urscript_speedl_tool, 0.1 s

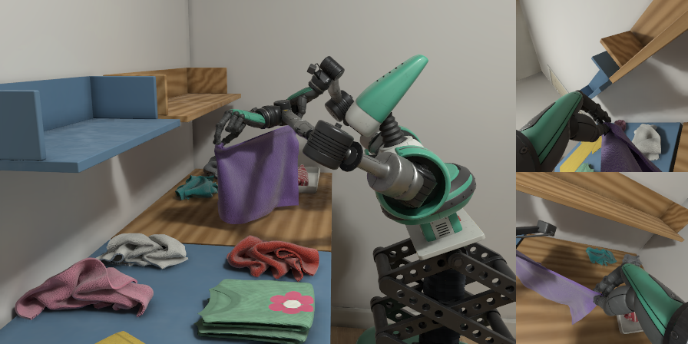R 115 227 1604, -14 97 -21, -83 0 56, 0, tips 18 40 124, 26 52 126, 6 47 126, -10 43 56, -22 42 51. L -106 231 1327, -56 71 -42, 58 70 42, 0, tips 13 -40 125, 25 -51 126, 6 -53 126, -10 -43 56, -22 -42 51. Base. Camera 511, 0 23 97, 100 0 0

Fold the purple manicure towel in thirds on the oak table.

speedl(in_tool([0.003, -0.001, 0.001, 0.02, 0.01, -0.04]), a=5) # right
rq_move(255) # right
set_thumb([0.000, 0.000, 0.000]) # right
set_index([0.000, 0.000, 0.000]) # right
set_middle([0.000, 0.000, 0.000]) # right
set_ring([0.000, 0.000, 0.000]) # right
set_little([0.000, 0.000, 0.000]) # right
speedl(in_tool([0.000, 0.000, 0.000, 0.00, 0.00, 0.00]), a=5) # left
rq_move(255) # left
set_thumb([0.000, 0.000, 0.000]) # left
set_index([0.000, 0.000, 0.000]) # left
set_middle([0.000, 0.000, 0.000]) # left
set_ring([0.000, 0.000, 0.000]) # left
set_little([0.000, 0.000, 0.000]) # left
set_base([0.000, 0.000, 0.00])
